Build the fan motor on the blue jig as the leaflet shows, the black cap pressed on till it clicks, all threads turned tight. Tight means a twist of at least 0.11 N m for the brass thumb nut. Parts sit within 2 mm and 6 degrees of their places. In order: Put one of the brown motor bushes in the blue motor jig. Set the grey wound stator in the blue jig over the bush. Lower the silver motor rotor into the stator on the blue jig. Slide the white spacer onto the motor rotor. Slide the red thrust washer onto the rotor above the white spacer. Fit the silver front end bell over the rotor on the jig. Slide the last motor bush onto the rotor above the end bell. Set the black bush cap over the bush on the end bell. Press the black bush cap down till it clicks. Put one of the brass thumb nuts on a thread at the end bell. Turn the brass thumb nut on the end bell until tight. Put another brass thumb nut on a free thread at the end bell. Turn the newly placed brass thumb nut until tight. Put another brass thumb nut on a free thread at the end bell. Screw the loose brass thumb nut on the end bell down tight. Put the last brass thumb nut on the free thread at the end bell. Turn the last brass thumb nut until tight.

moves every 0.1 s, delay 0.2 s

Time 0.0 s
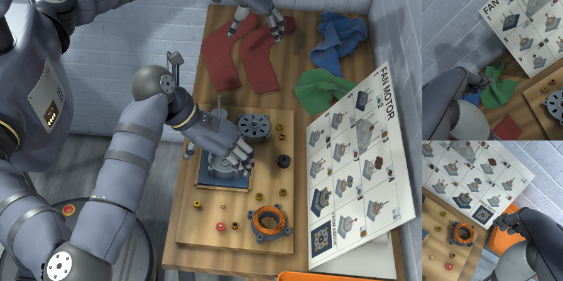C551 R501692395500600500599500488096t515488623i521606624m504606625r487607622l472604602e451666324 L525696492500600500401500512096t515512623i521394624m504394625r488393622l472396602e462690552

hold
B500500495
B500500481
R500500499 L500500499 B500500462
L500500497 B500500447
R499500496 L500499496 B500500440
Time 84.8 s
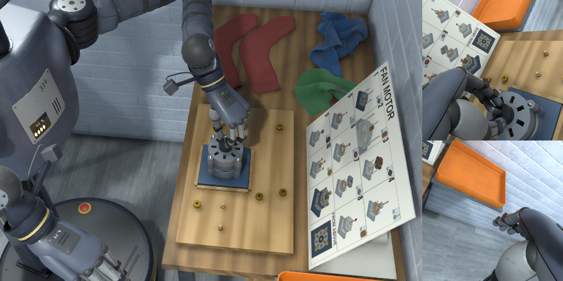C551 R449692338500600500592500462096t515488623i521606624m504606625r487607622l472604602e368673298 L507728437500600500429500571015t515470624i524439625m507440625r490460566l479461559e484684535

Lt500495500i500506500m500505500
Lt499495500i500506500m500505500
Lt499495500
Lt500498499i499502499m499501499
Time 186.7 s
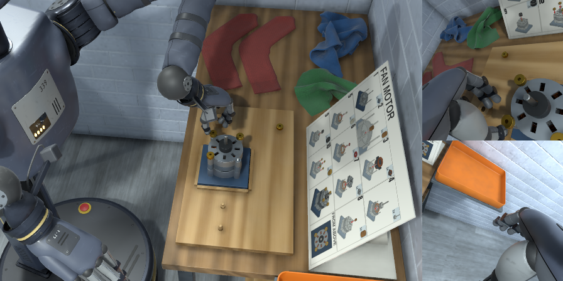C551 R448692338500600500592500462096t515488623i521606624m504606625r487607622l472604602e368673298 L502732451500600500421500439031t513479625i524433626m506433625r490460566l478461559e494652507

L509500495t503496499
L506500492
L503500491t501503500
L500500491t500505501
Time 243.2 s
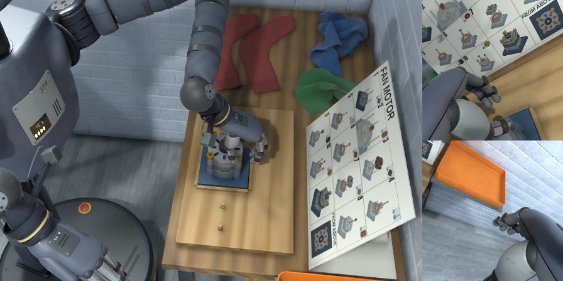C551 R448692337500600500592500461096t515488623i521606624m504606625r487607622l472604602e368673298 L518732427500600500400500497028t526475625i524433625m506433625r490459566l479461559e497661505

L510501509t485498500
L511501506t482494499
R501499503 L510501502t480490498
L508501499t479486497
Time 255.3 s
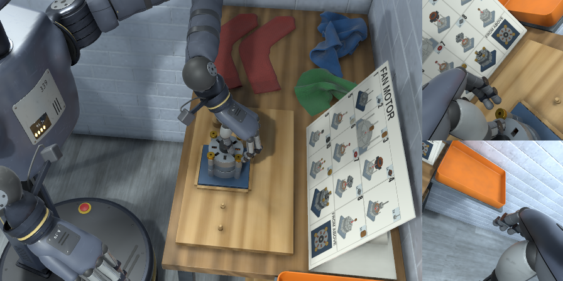C551 R449692338500600500592500462096t515488623i521606624m504606625r487607622l472604602e368673298 L514729427500600500410500544021t515471624i524435625m507435626r490459563l478461558e494664517

L500481502t500504500i500496500m500496500l501500501
L501474508t500513500i500487500m500487500r500501501
L502470517t500514500i500486500m500486500
L503472528e481492531
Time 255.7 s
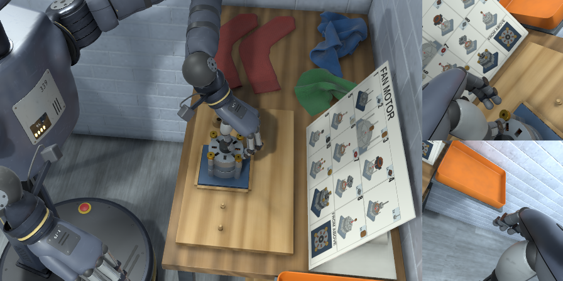C551 R449692338500600500592500462096t515488623i521606624m504606625r487607622l472604602e368673298 L514724428500600501410500544025t515473624i524434625m507433626r490459565l479461559e492661520

L504475538
L505478545
L505481547i500499500
L505483545
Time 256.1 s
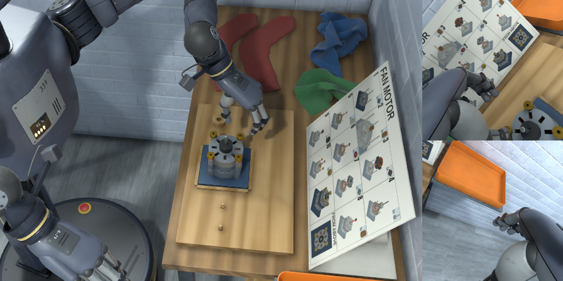C551 R449692338500600500592500462096t515488623i521606624m504606625r487607622l472604602e368673298 L516713439500600500410500544049t515485624i524422625m507421626r490460566l479461559e485659531

L505484541500500500500
L504488531
L502492520
L501496510
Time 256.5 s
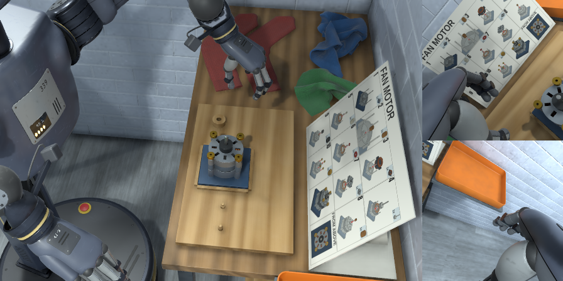C551 R449692338500600500592500462096t515488623i521606624m504606625r487607622l472604602e368673298 L518704460501600500410501544050t515486624i524421625m507421626r490460566l479461559e470667548

L501499503
hold
hold
hold
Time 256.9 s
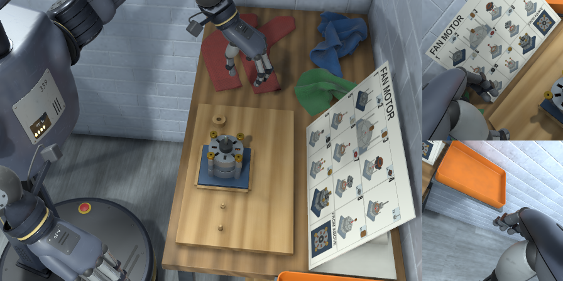C551 R449692338500600500592500461096t515488623i521606624m504606625r487607622l472604602e368673298 L519703464500600500410500544050t515486624i524421625m507421626r490460566l479461559e469668550

hold
hold
hold
hold
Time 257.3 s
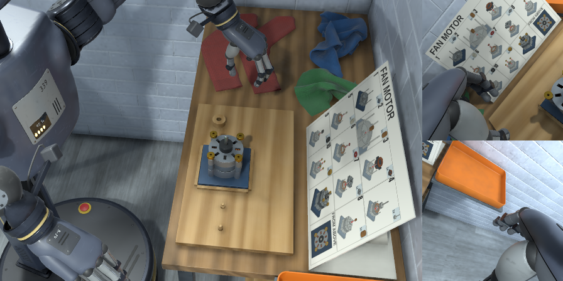C551 R449692338500600500592500462096t515488623i521606624m504606625r487607622l472604602e368673298 L519703464500600500410500544050t515486624i524421625m507421626r490460566l479461559e469668550

hold
hold
hold
hold
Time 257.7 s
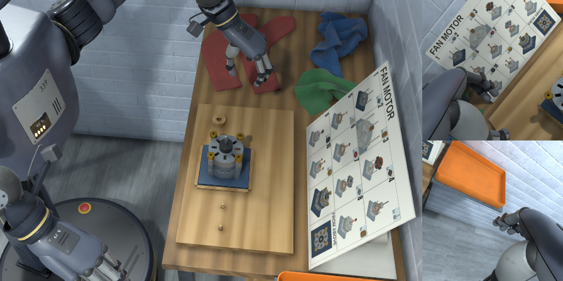C551 R449692338500600500592500462096t515488623i521606624m504606625r487607622l472604602e368673298 L519703464500600500410500544050t515486624i524421625m507421626r490460566l479461559e469668550

done
